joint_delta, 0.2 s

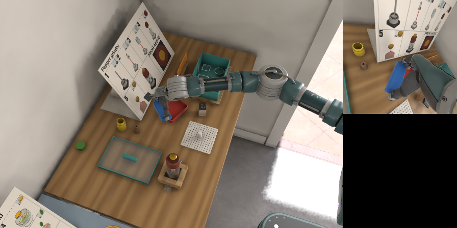R joints 86 23 -87 49 58 -78 81, 756 -197 90, -2 16 -99, 64 -75 -14, 96, tips 15 -12 123, 21 104 125, 4 104 125, -12 98 122, -28 98 106. Torso joints 603. Base. Camera 465 539 1205, 18 -54 -82, -95 -32 0

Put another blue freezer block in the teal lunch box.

R497565520530496464554490t498524502i499478504m500485501r500500500l500500500 B500500500
